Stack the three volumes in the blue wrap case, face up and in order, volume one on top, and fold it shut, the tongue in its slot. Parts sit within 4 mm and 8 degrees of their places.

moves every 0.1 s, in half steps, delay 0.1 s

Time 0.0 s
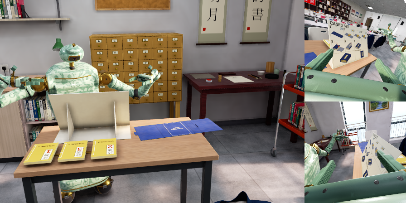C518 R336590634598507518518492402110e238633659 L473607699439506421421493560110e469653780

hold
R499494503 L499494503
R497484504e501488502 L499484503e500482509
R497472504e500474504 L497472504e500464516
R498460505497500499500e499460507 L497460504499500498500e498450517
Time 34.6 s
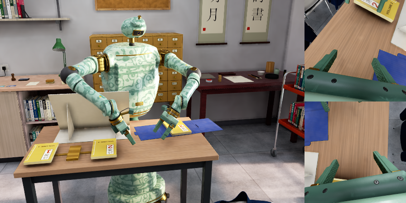C518 R472653560542588520541501409091e395570584 L510653577442577474458500591091e567586655

hold
hold
B500498495
B499492482
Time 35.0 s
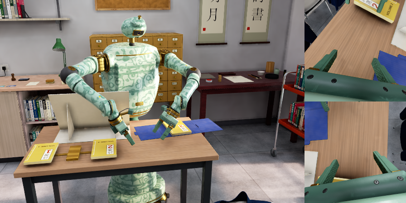C518 R471653560542589519541501409091e395570584 L509653577442577474459500591091e567586654

B497483465
L493500499500500500500 B496476449
B495472440
B494471438
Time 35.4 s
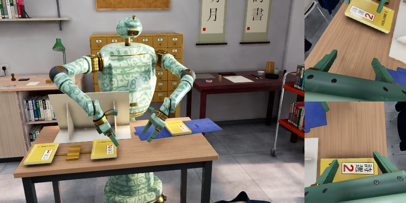C518 R443653557544589514528501404091e371569591 L483653569439577482471500596091e551586638

L501498502 B495473444
B496479456
B498488473
hold
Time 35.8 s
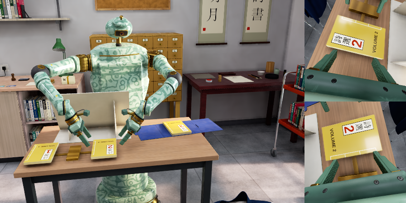C518 R415653558546588508516501401091e349570602 L456653565437577490484500599091e533586624

hold
hold
hold
hold
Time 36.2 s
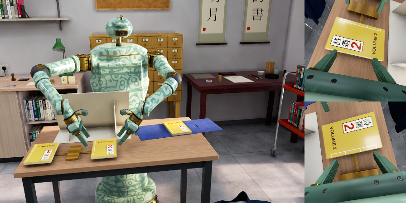C518 R417653558546589508516501401091e349570602 L457653565437577490484500599091e533586624

R501504502499500503500 L499504503501500493500
R503510505498500505500 L501508502501500486500
R502520508498500508500 L501514502503502476500
R500528509499502510500 L499518503505502468500
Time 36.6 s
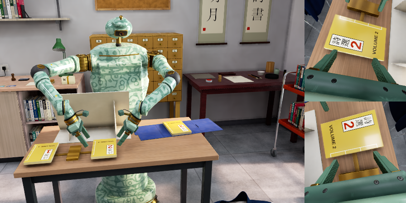C518 R417654559543590507516500401091e349569602 L457655565442581490484500599091e532585623

R500534509498502513500 L500522504506500465500
R502534508498500513500 L502524504505500468500
R502532508498500508500 L501528502503500476500
R503534505498500505500 L498530501501500486500
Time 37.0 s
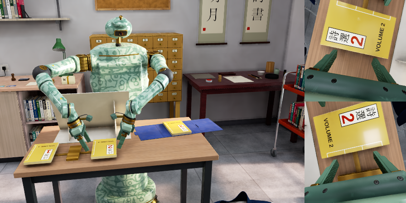C518 R417661560536593506515500401091e353570600 L457660566462592495485500599091e522580620

R504532503 L496530500
R504528500499500503500 L496528500
R505520502 L496522500
R505514502 L494514501
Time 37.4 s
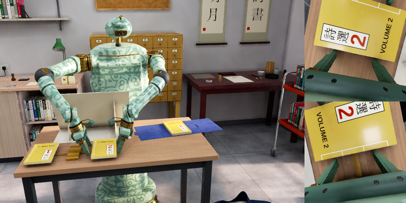C518 R418668561534594505515500401091e356574598 L456667565466594495485500599091e515584619

R507508501 L491506500
R508502502 L491502500
R508498502 L493500499
R508494502 L493496499
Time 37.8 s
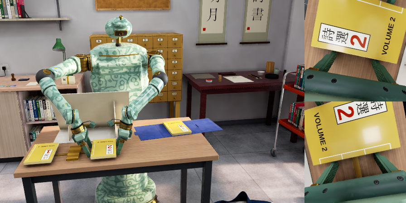C518 R419670561533594505515500401091e357575598 L455668565466594495485500599091e514585619

R508482502 L494482501500500500500
R506468503 L494468501
R504456503 L494454501
R505450504 L494448501
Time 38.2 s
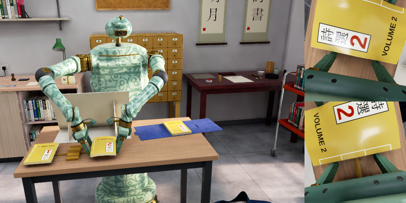C518 R419664561533594505515500401091e356572598 L454663565467594495485500599091e515581619

R504456503 L496456500
R504468503 L496468502
R506484503
R506492503 L496492500
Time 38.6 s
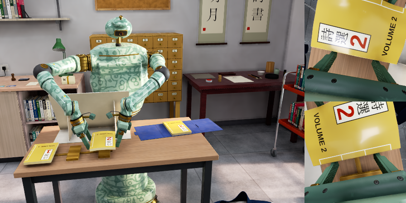C518 R419658561533594505515500401091e354568599 L455656565467594495485500599091e517576618

hold
hold
hold
B500501502
R504498503 B500502504
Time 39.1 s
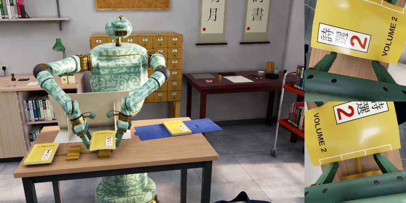C518 R419658561533594505515500401091e354568599 L455656565467594495485500599091e516576618

B501504507
B501506509
B501507512
B501507514
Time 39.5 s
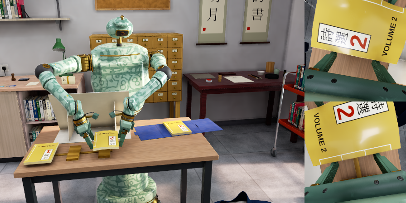C518 R425658560533594506517500402091e359568597 L460656566467594494482500598091e521576620

B502508515
B502509516
B502510517
B501510517
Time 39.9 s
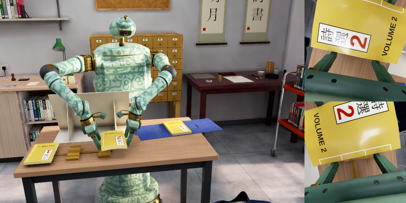C518 R434658560533594507521500402091e365568594 L469656566467594493478500598091e526576623

B501510517
B502509516
B502508515
L496498500 B501507513
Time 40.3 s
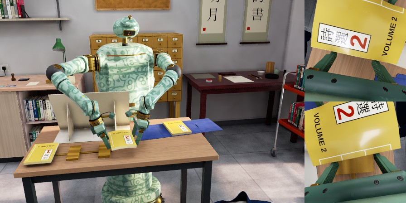C518 R446658560532594509527500404091e377568590 L480656568468594491473500596091e535576628

B501506511
B501504508
B501503505
hold
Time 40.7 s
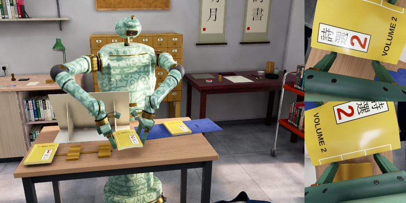C518 R451658560532594510529500404091e381568588 L485656569468594490471500596091e539576631

B500501502
B500502503
B500503506
B501505509
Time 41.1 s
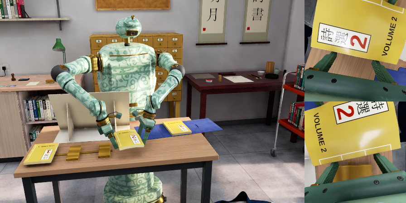C518 R453658560532594510530500405091e383568587 L487656570468594490470500595091e541576632

B501506512
B501508513
B501509515
B502509516
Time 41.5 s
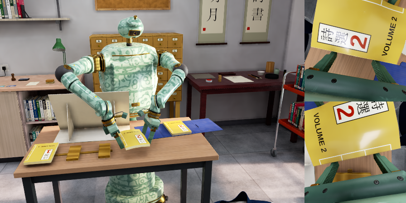C518 R461658561532594511534500406091e391568586 L495656572468594489466500594091e546576636

B502509517
B502509517
B502510517
B502509516
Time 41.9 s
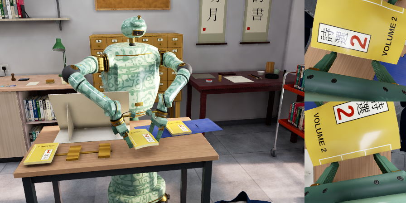C518 R472658562531594513538500408091e400568583 L506656574469594487462500592091e553576641

B501509515
B501507513
B501506511
B501505509
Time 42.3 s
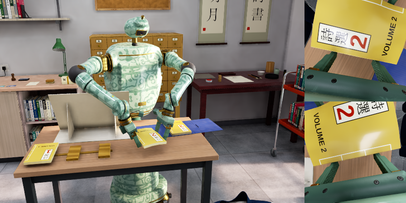C518 R480658563531594514542500409091e407568582 L513656577469594486458500591091e557576645

B501504506
B500502504
hold
B500502504
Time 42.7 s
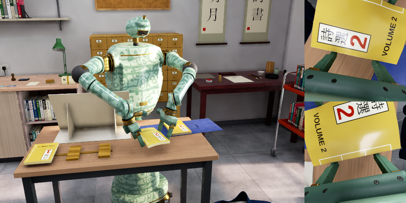C518 R484658564530594514543500410091e411568581 L516656578470594486457500590091e560576647

B501505508
B502507513
B502508515
B501508515
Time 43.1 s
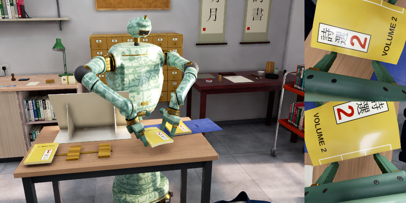C518 R489658565530594515545500411091e415568580 L522656580470594485454500589091e563576650

B501508513
B501506510
B501504507
hold
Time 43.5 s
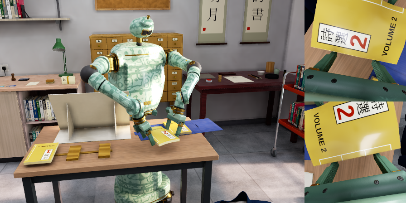C518 R497658567529594516549500413091e422568580 L529656583471594484451500587091e568576654

hold
hold
hold
hold
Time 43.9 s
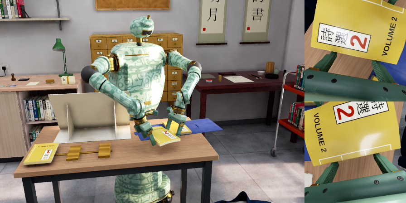C518 R497658567529594516549500413091e423568579 L529656583471594484451500587091e568576655

R508496510 L500496504
R514494517502502499500 L508494510498502501500
R524492530502504499500 L519492519498504501500
R535490543500506500500 L531490531501506502500
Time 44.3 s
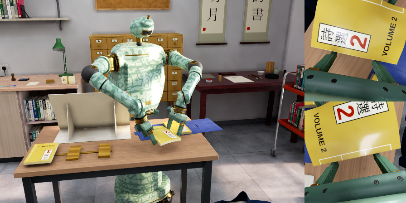C518 R500657569530594516547500412091e425567579 L531655585471594484452500588091e571575657

R545488557500508500500 L542488543501508502500
R553486571502508499500 L550486555498510501500
R553486585500510500500 L552488565498512501500
R549488594500510500500 L548492574499512503500
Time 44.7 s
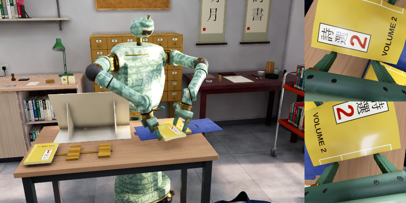C518 R509655582530594513541500409091e432564579 L542653596470594486459500591091e583571665

R539494600499510503500 L536496583501510502500
R527500604500508504500 L524502590501510502500
R516504608500508504500 L512506594501510502500
R506508611498508505500 L504512598499508503500
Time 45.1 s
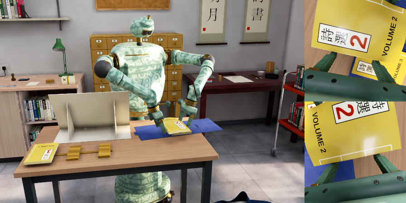C518 R515656603528595510533500406091e443561580 L548654614468594489467500594091e595568677

R500510605498508505500 L499512594498508501500
R500510596498506505500 L497510586501508502500
R499508578500504504500 L495508571501506502500
R500506562500504504500e540508510 L495508557501504502500
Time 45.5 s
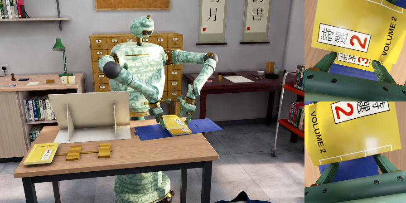C518 R515658622524597507528499404091e454564582 L549657632468594490472500596091e601567687

R501502543e530502509 L496504539
R503500526500502500500 L497502524
R502500512 L495500512
R501500506
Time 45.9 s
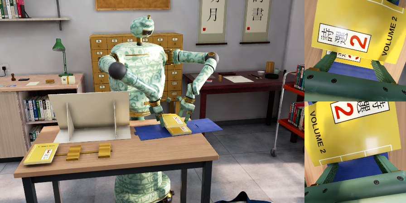C518 R515658628523597506527500404091e458564584 L549658637468594491473500596091e603567691

hold
hold
R512500505501500497500 L504500503
R520504507502500495500 L515504506e505496509
R534510513503500489500 L526512511
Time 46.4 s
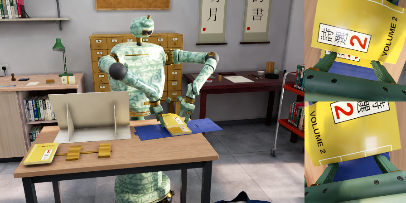C518 R517659629524597507526500404091e459566584 L550658638468594491473500596091e604567692

R544516514503500485500 L534516511498500501500
R541516512504500486500 L531518510
R528516510503500489500 L520520507
R515518506 L507518505
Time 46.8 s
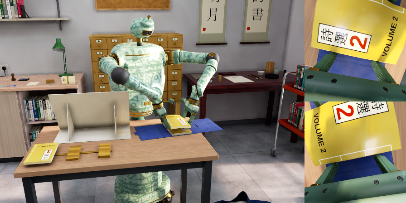C518 R524663631532594509527500404091e461572585 L557662640467594491473500596091e605568695

R505516502 L501516502e500520504
R500512500 L498512501e501520506
R497506499498500501500 L501506502e502518508
R496502497 L503502501
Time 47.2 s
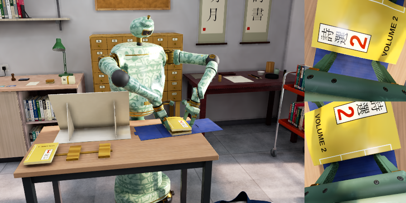C518 R524666632533594509527500404091e461575585 L558665640468594491473500596091e605571696

R496498497 L504498503
R493498499501500502500 L504498503
R490496499499500503500 L506496503
R489490497 L511490503499500503500
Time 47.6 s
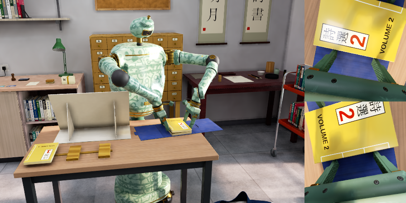C518 R522666631531595509527500404091e461574585 L559665641467594491473500596091e606572698

R487486498 L511486503498500505500
R490486499499500503500 L508486502498500505500
R493488499 L506490503
L504494503
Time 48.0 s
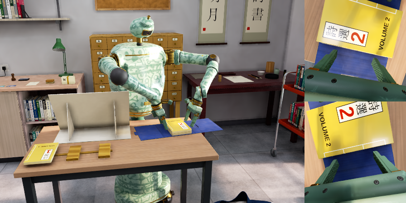C518 R520663631530595508527500404091e459571584 L561663641464593490473500596091e607572701

hold
L500498500
hold
R498498501 L500498500
R499492498 L500492500
R500484496 L498486496
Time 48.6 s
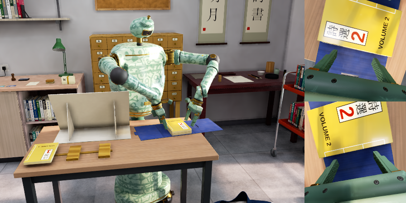C518 R520663630530595508527500404091e459571584 L561662641464593490473500596091e607571701

R500476484502498499500e489474497 L498478488501498502500
R500472470501496497500e480466493 L497474474499496503500
R502470446501494497500 L498472455498494501500
R505470429501492497500 L495474441499494503500
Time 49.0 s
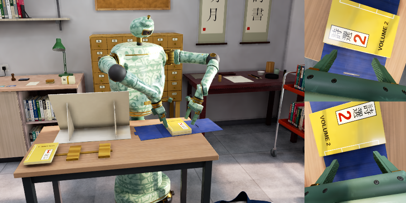C518 R520658627531595509528500404091e457566583 L561658639464592489472500596091e607570700

R507476412503492496500 L494478426497492504500
R506484403503490496500 L493484420496490505500
R507486396503488496500 L493486417497488504500
R507486396502488495500 L494488414497488504500
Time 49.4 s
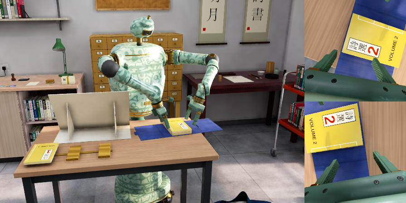C518 R522653607532594513535501406091e446561581 L560653622462591485465500594091e602571689

R505488397502488495500 L494488414496488505500
R502488399502488495500 L491488416496488505500
R498490401502486495500 L483490418496486505500
R488494404503482494500 L472496424496482505500
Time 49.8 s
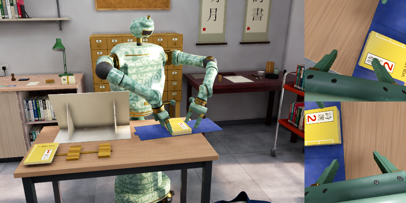C518 R523651587533593517542501409091e441564580 L559651606460590481458501591091e597573681

R475498404502478492500 L461500428495478507500
R466502409503476489500 L448504435493476508500
R459506413503474489500 L438506441491474509500
R455510418503472489500 L434508445491472509500
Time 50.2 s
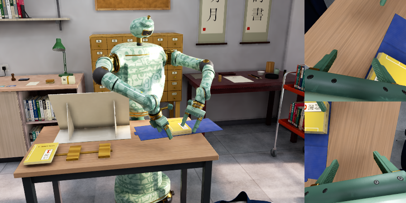C518 R518651567535590525554502416091e438571579 L551651591459587473446500584091e590577671

R456508428502474492500 L440508453493474508500
R464508442501480493500 L453506464495480507500e470506475
R476504461502486495500 L469504476497486506500
R486502478501492497500 L481502486497492504500
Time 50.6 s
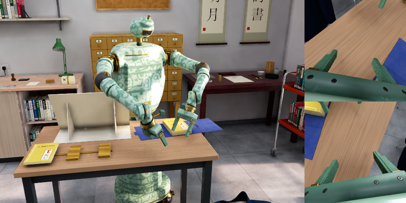C518 R508653551536587534569500428091e442578581 L538653580459583461431500572091e581580664

R494500489 L490502494
R498500496
hold
hold
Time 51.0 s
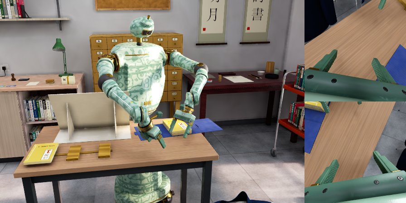C518 R507653549535586536571500429091e444579581 L536653578459582460429499571091e580581664

Le499492498
Le496478493
Le492468490
Le492468489
Le490470490
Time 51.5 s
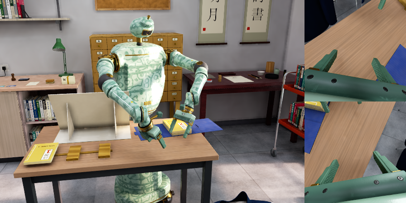C518 R507653549535587535571500429091e444579581 L536653578459582460429499570091e579575662

L501500502
L501498502
hold
hold
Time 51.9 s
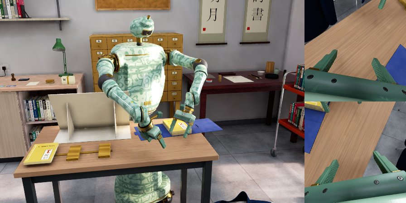C518 R507653549535587535571500429091e444579581 L537653578459582460429499571091e578573661

hold
B500498498
B499493491
B498484481
B497475470
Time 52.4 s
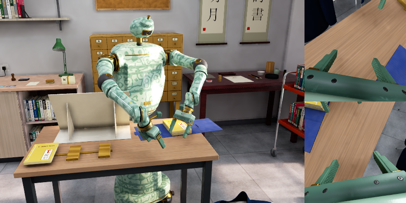C518 R504653548536587535570500428091e438579580 L533653577458582460430499572091e575573657

B496468461
B495461453
B494456446
B493451440
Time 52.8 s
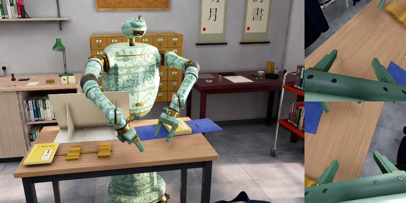C518 R471653539540587530560500420091e407579580 L504653564454582466440499580091e553573637

B492447436
B492445433
B491445433
B491446433
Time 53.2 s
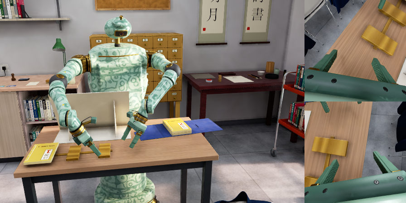C518 R426653534544587523547500412091e375579583 L463653553449582474453499588091e527573620

B492448436
B493451440
B494455446
B495461453
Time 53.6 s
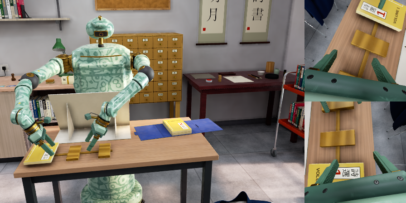C518 R369653538548586514527500404091e325579599 L409653549445582485473499596091e482573600

B496468461
B497476470
B498484481
B499492491
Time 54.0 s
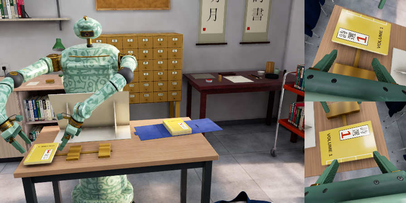C518 R340653545550586508517500401091e306579608 L381653552444582491483499599091e462573595

hold
hold
hold
hold
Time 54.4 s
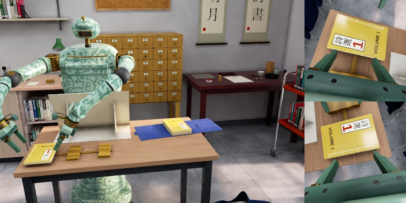C518 R339653546549587508516500401091e306579609 L380653552443582491484499599091e462573595

R498506505499500503500 L497504504502500495500
R502512508498500508500 L500510504502500487500
R501524515499502514500 L499518507502502478500
R500532521497502520500 L496524509503502471500
